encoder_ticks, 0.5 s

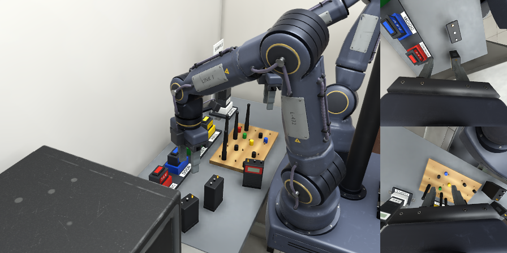R joints 3 -5 11 131 -22 59 -10, 280 -221 172, 0 0 -100, -50 86 0, 40. L joints -19 12 -11 116 -21 57 80, 375 200 164, 0 0 -100, -87 50 0, 50. Torso joints 539. Base. Camera 17 915 763, 38 -77 -52, -89 -45 1
2079,1990,2175,3540,1797,2719,1939,40,1831,2190,1923,3364,1810,2695,2963,50,539,0,0,2048

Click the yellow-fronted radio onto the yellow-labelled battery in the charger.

2079,1990,2175,3540,1796,2719,1939,40,1899,2159,1852,3438,1787,2612,3012,50,539,0,0,2048
